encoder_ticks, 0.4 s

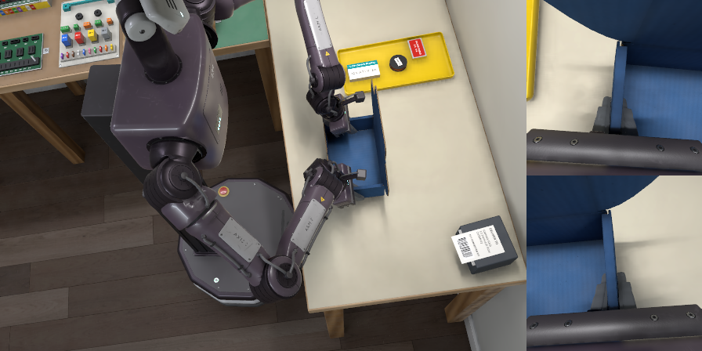R joints 52 35 -92 102 -39 -56 122, 465 -64 39, 50 6 -87, 11 -99 -1, 9. L joints 74 39 -115 106 -48 -43 -25, 447 151 38, 40 5 -92, 11 -99 0, 9. Torso joints 871. Base. Camera 427 -637 1561, -14 38 -91, 99 5 -14
2642,2451,1001,3207,1604,1414,3433,9,2891,2487,736,3252,1500,1554,1758,9,871,0,0,2048

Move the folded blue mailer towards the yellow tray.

2641,2455,1002,3209,1600,1414,3435,7,2889,2484,737,3256,1497,1545,1765,8,871,39,81,1982
